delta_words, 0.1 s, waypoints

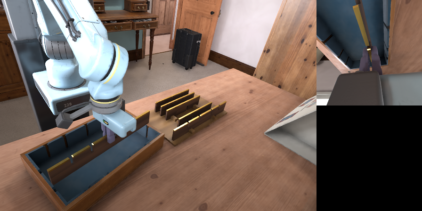R -93 350 365, 0 100 -1, 77 0 -64, 5. Camera 460, 5 56 83, 100 -9 0

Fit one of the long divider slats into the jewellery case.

R right 1 down 13 near 1 close 5
